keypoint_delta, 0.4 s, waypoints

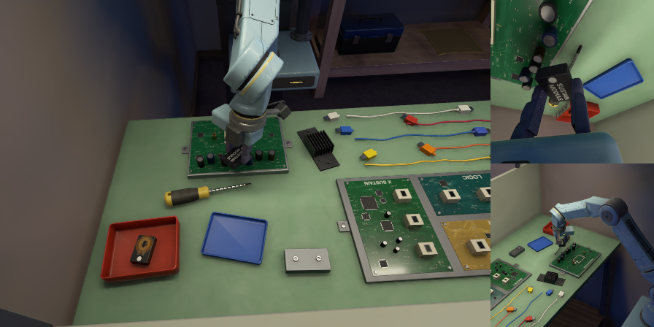R -18 477 386, -12 98 -13, 75 0 -66, 33. Camera 570, -2 79 61, 100 3 0

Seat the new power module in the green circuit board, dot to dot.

R493517583523500503456500536
